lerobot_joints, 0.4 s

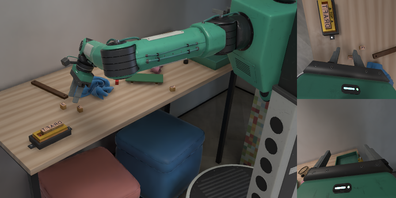R joints 12 -9 8 126 25 -57 162, 635 -205 995, 96 27 -7, 26 -96 -14, 110. L joints 80 100 -99 109 -118 77 106, 372 693 838, -1 39 -92, 100 0 -1, 42. Torso joints 585. Base. Camera -898 1063 1648, 74 -41 -53, -47 -88 4
{"right_j1.pos": 11.6, "right_j2.pos": -8.6, "right_j3.pos": 7.7, "right_j4.pos": 125.8, "right_j5.pos": 24.9, "right_j6.pos": -56.9, "right_j7.pos": 161.5, "right_grip.pos": 100, "left_j1.pos": 79.7, "left_j2.pos": 99.7, "left_j3.pos": -98.7, "left_j4.pos": 108.7, "left_j5.pos": -118.1, "left_j6.pos": 77.0, "left_j7.pos": 105.9, "left_grip.pos": 38, "t1.pos": 584.5, "forward.pos": 0.0, "left.pos": 0.0, "turn_left.pos": 0.0}

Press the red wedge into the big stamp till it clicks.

{"right_j1.pos": 11.6, "right_j2.pos": -8.6, "right_j3.pos": 7.7, "right_j4.pos": 125.8, "right_j5.pos": 25.0, "right_j6.pos": -56.9, "right_j7.pos": 161.5, "right_grip.pos": 100, "left_j1.pos": 78.2, "left_j2.pos": 90.6, "left_j3.pos": -96.5, "left_j4.pos": 113.4, "left_j5.pos": -120.0, "left_j6.pos": 80.4, "left_j7.pos": 109.9, "left_grip.pos": 38, "t1.pos": 584.5, "forward.pos": 0.0, "left.pos": -0.2, "turn_left.pos": 0.0}
